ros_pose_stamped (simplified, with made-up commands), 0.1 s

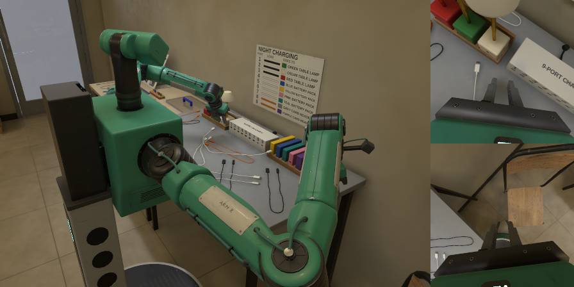R 426 -485 217, 21 -14 -97, -57 -82 0, 25. L 651 370 89, 45 21 -87, 42 -91 0, 25. Base. Camera -223 -883 723, 49 74 -45, 83 -55 1
right_pose: {position: {x: 0.4264, y: -0.4847, z: 0.2169}, orientation: {x: 0.946, y: -0.297, z: 0.122, w: 0.036}}
right_gripper: {position: 0.0250}
left_pose: {position: {x: 0.6510, y: 0.3703, z: 0.0889}, orientation: {x: -0.944, y: -0.207, z: -0.251, w: 0.054}}
left_gripper: {position: 0.0246}
base: {forward: 0.0000, left: 0.0000, turn_left: 0.000}

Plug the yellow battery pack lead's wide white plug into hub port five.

right_pose: {position: {x: 0.4265, y: -0.4847, z: 0.2169}, orientation: {x: 0.946, y: -0.297, z: 0.122, w: 0.037}}
left_pose: {position: {x: 0.6479, y: 0.4285, z: 0.0851}, orientation: {x: -0.935, y: -0.243, z: -0.248, w: 0.064}}
left_gripper: {position: 0.0276}
base: {forward: -0.0001, left: 0.0000, turn_left: 0.000}
